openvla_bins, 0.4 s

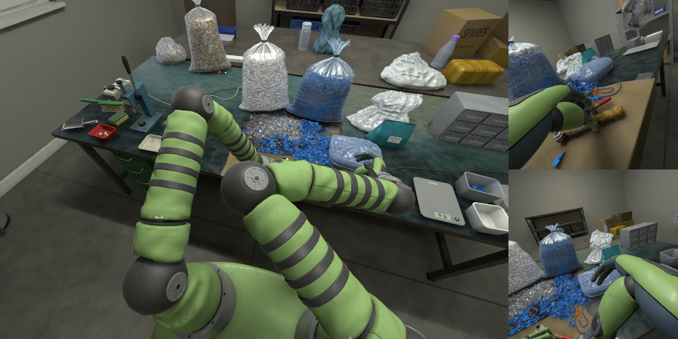R 339 -10 734, -36 -3 93, 78 -57 28, 100, tips 15 -16 143, 23 98 144, 6 98 143. L 163 46 1003, 32 58 75, -81 58 -11, 18, tips 18 -53 144, 25 -86 145, 6 -86 146. Camera 837, 0 -61 -79

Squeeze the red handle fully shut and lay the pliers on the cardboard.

128 128 128 128 128 128 216 128 128 128 128 128 128 128 128 128 128 128 128 128 128 128 88 124 145 130 128 128 128 128 128 128
